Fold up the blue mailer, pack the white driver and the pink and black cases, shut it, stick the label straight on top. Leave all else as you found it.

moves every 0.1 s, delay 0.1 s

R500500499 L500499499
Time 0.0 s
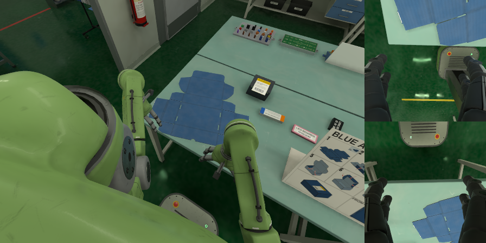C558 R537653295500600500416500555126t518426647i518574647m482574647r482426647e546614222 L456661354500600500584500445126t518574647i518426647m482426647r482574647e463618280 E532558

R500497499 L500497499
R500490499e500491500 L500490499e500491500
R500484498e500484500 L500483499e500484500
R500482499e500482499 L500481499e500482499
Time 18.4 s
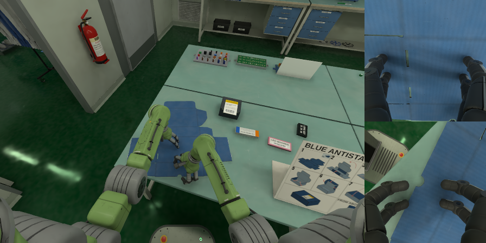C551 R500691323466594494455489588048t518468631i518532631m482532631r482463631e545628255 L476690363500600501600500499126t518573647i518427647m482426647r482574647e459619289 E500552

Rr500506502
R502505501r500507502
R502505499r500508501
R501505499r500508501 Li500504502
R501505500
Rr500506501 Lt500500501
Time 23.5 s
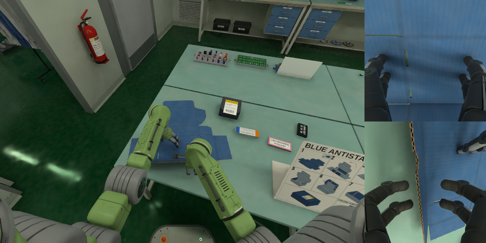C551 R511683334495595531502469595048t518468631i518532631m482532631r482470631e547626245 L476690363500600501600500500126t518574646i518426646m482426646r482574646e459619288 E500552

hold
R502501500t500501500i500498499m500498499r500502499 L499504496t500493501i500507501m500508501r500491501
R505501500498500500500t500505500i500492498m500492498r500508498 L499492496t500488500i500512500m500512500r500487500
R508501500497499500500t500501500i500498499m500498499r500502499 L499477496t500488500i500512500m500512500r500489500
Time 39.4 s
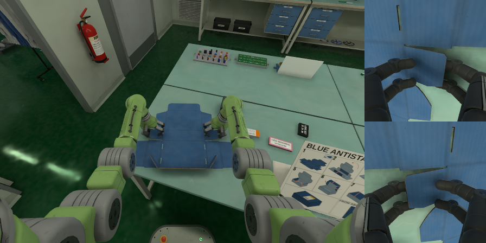C551 R543690377475597501403475503030t519478630i518523631m482523631r482477630e553617300 L464690379525597499403525503029t519523630i518477630m482477630r482523630e449619303 E500552

R488481499500500505500 L512481498500500495500
R485479499501500504500 L515479498500500496500
R481482498500500503500 L519482498500500497500
R477487499500500502500 L523487498500500497500
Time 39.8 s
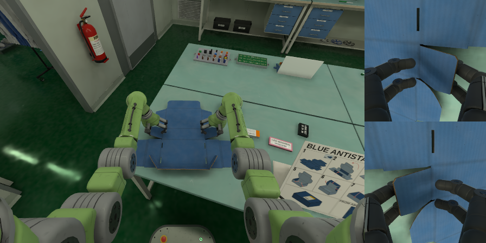C551 R537684377469595501405469503030t519477631i518523631m482523631r482477630e552616298 L470684379531595499405531503030t519523631i518477630m482477630r482523630e450618302 E500552

R475492499500500503500 L525491499500500497500
R475498499500500504500 L525498499500500497500
R475504499500500505500 L525503499500500496500
R474508500500500505500t500507498 L526508498500500495500t500493498
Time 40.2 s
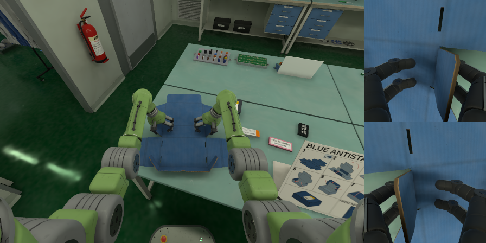C551 R527681377465594501406465503038t519469633i518523631m482523631r482471632e549615299 L479681379535594499406535503038t519531633i518477630m482477630r482529632e453617302 E500552

R473511500500500505500t500505499i500494498m500494498r500512496 L527511498500500495500t500495499i500505498m500505498r500488496
R474512500501501506500 L526513498500500494500
R476513499501501507500t500514497 L524513498501500493500t500486497
R479511499 L521511498501500493500
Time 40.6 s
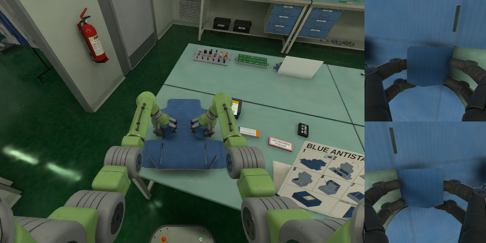C551 R523685377463593501407463504051t519453635i518519630m482519629r482454635e547615300 L484685378537593498407537502050t519547635i518480629m482481629r482546634e454617303 E500552

R480509499 L520508498i500502500m500501500r500471493
R483502498501500503500 L517501498501500497500t500478498i500502499m500502499r500469491
R487493498501500500500t500522498i500499499m500499499r500531492 L513493498501500500500t500477498i500503499m500503499r500468491
R493485499501500497500i500498499m500498499r500533492 L506484499501500504500
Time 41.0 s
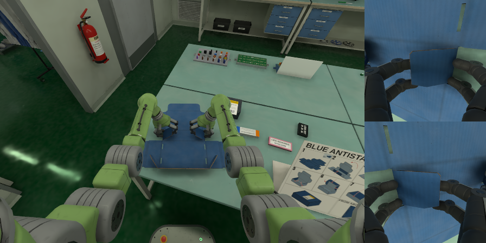C551 R522687378464593501407464504050t519452632i518518629m482518629r482450635e547615301 L485687379537593498407537503052t519550633i518482629m482482628r482548635e455617304 E500552

R499479499501499495500t500516499i500496498m500498499r500534491 L500479499501500506500t500484499i500504498r500467491
R500484498501499497500i500495497m500497499r500532491 L501483498501501503500t500488499i500505497m500502499r500469491
Rt500508500m500497499r500530491 Lt500492499i500506497m500503499r500472491
Ri500495498m500497499r500528491 Lt500493498i500506497m500503499r500471491
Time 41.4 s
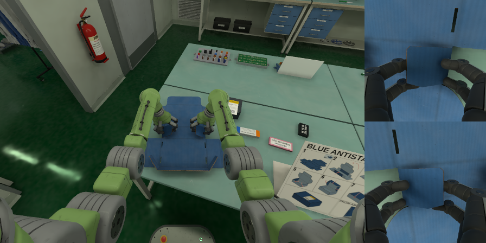C551 R524680377472596501404472504032t519469631i518517629m482515628r482458634e545614299 L483680378528596499404528503032t519530631i518483629m482485627r482539634e456616302 E500552

Rt500505500i500495498m500497499 Lt500493498i500507497m500503499r500471490
Rt499505500i500494497m500497499r500528490 Lt500493498i500507496m500503498r500470489
R496493499500500501500t499505499i500494496m500497498r500529489 L504494499500501499500t500494499i500507496r500470489
R502481498500499500500t500506499i500493496 L498482498500501500500t500495499i500507495m500503498r500469488
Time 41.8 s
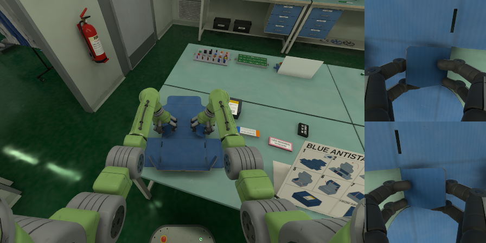C551 R524680377472596501404472504028t519471631i518516628m482512627r482460634e546614299 L483680379528596499404528502024t519525628i518484628m482488626r482537633e456616302 E500552

R510471496501499498500m500498499r500529489 L489471495501501502500t500496500i500507496m500503499
R520467491501499496500i500495497m500498499 L479468491500501504500i500511496m500507499r500472490e494497495
R529472485500499495500t500502500m500498499r500519492e508499490 L470473486500501505500t500501502i500505500m500502501r500486497e491500493
R537484479499500495500t500500501i500513506m500513506r500497503 L462484480499501505500t500502504i500487506m500487506r500506504e488505489
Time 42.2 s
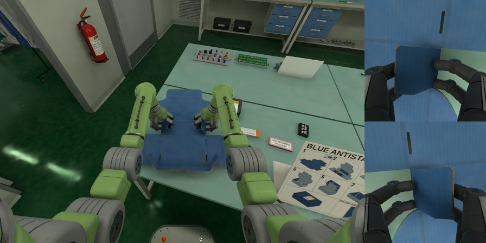C551 R529670375476597501403476504016t519477629i518509625m482510625r482480628e547612297 L477670377525597500403525502012t519519627i518491625m482492625r482516627e455615300 E500552

R541495474499500495500i500515507m500515506r500490506 L458494475499501505500t500504504i500480507m500482506r500516507
R536500476499500496500i500512505m500512504 L464499478499501505500t500503502i500486504r500514504
R520501486m500505501 L480501487m500494501r500505501
hold
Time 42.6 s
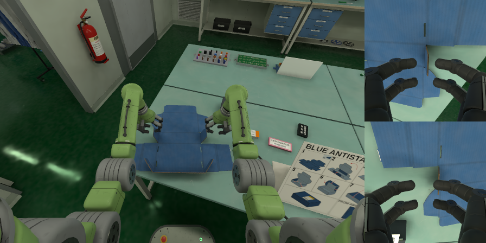C551 R545667366482598501402482504028t519477630i518521630m482522630r482479630e551615289 L462667369518598500402518503029t519523631i518477631m482478631r482523631e450620293 E500552

L498501499r500498500
L499500499500500500500
L499499499r500499500
hold
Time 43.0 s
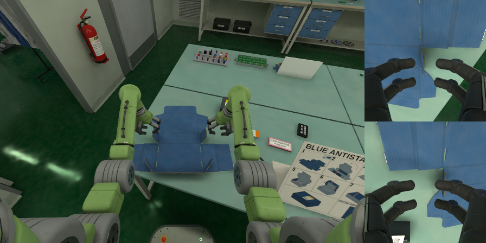C551 R546668365482598500402482504030t519477630i518523631m482523630r482477630e552615288 L460667368517598499402517504031t519523631i518477631m482477631r482523631e449620292 E500552

hold
R507499493500500499500 L492500493500500501500
R516501488500500498500 L482502488500500502500
R525507480500500497500 L472508481500500502500
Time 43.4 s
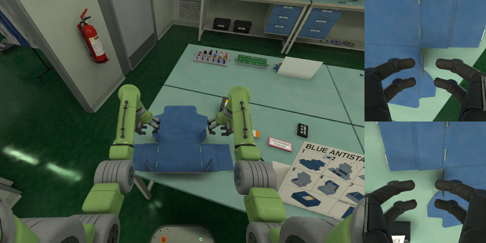C551 R548668364483599500401483504030t519477630i518523631m482523630r482477630e552616286 L457668367516599499401516504031t519523631i518477631m482477631r482523631e448621290 E500552

R532513473 L466513475500500502500
R534519470 L465519471
R532522471 L467522472
R527523475500499499500 L472523476
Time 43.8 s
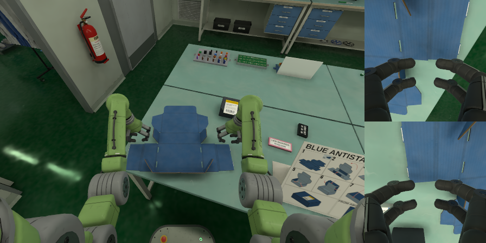C551 R559673355485599501401485504030t519477630i518523631m482523630r482477630e555620279 L445673359515599500401515504031t519523631i518477631m482477631r482523631e445625283 E500552

R522521480 L478521481500500501500
R515519487 L485519488
R508517493 L492517493
R503510497 L497509497
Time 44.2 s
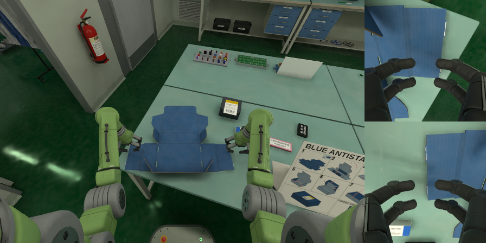C551 R569682347486599501401486503030t519477630i518523631m482523630r482477630e557626272 L435682351514599499401514503031t519523631i518477631m482477631r482523631e443631277 E500552

hold
L500499499
hold
R498500498 L499500497
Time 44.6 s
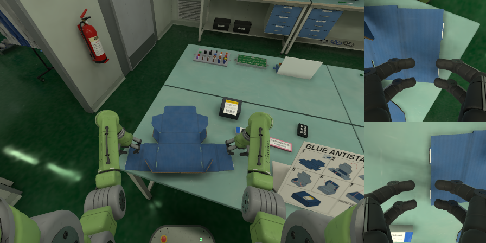C551 R570685346486599500401486503030t519477630i518523631m482523630r482477630e557627271 L434685350514599499401514503031t519523631i518477631m482477631r482523631e442632276 E500552

R489506491 L491507489
R481513486 L483513482500499500500
R483515488 L487515485
R492514495 L496514493
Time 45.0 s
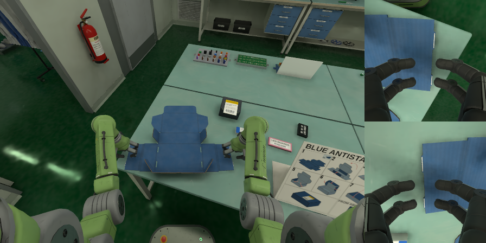C551 R564689342486599500401486503030t519477630i518523631m482523630r482477630e555628268 L430688346514599500401514503031t519523631i518477631m482477631r482523631e442633272 E500552

R497513499 L502514498
R499512500 L502512500
R499508500 L502507500
R498503499 L503504499
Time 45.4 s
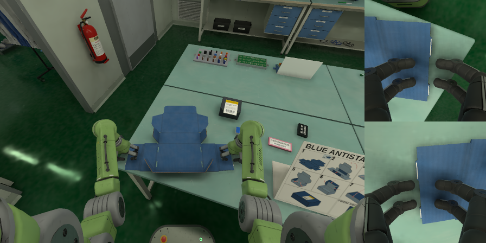C551 R563694342487599500401486503029t519478630i518523631m482523630r482478630e554630267 L430693346513599500401513503030t519523630i518477631m482477631r482522630e442635272 E500552

R495503498 L506504498
R493503499r500499501 L508504498
R491502499 L509503498t499500501
R491502499500499501500t499499502 L509502498r500501501
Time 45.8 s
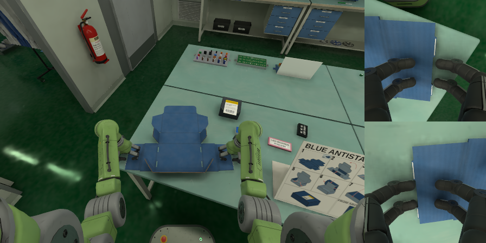C551 R561694343487599501401487503029t519478630i518523631m482523630r482478630e554631267 L432694346513599500401513503030t519523630i518477631m482477631r482522630e443635272 E500552

R494501499r500499502 L508501499
R495499499 L506500499
R496496499t500501501 L505497499
R496492499t500503500 L504492499
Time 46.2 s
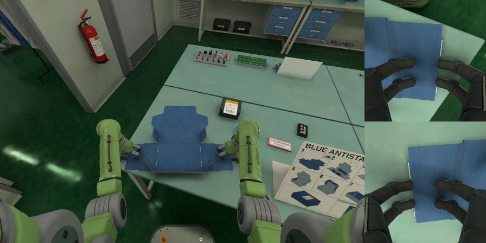C551 R560693343487599501401487502033t518474632i518523631m482523630r482474632e553630267 L433693346513599500401513503033t518526632i518477631m482477631r482526631e443635271 E500552

R497488499500500503500r500504499 L504488499500500497500t500495499r500496499
R496485499500500505500t500506498r500505498 L505485498500500495500
R494483498500500507500t501507497r500506497 L507483498500500493500t501493498r500494498
R492482498500500509500 L509482499500500491500t501492497
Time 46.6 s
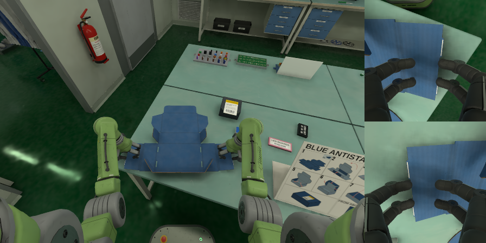C551 R559687342482598501402482502034t518473633i518523631m482523630r482473632e554628266 L434687345518598500402518503035t518527633i518477631m482477631r482527632e443633271 E500552

R489482499500500510500t501508496r500507497 L511482499500500489500t501491497r500493498
R487484499500500511500t500509496r500507497 L513484499500500489500t500491497r500493498
R485486499500500509500r500507498 L516487499500500491500t500491497r500493498
R487490499499500506500t500503498i500504500m500504500r500501499 L514491499499500494500t500497498i500496500m500496500r500499499
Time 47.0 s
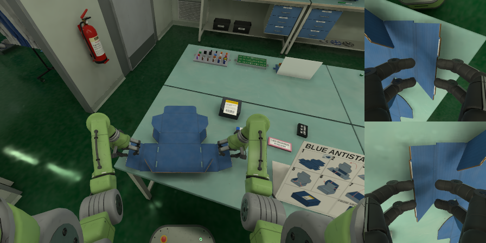C551 R555680343470595502405470502030t519477629i518523631m482523630r482478629e555626267 L438680346530596500405530503030t519523630i518477631m482477631r482522630e441630273 E500552

R502500499499500501500t500493502i500509500m500509500r500492501 L498500499499500499500t500506501i500491500m500491500r500508501
R520508500500500497500t500489502r500489501 L481509499500500504500t500510502r500511502
R523516499500500494500t500491502r500491502 L478516499500500506500t500510502r500509502
R515523498500500493500t500495501 L485522499500500506500r500505501
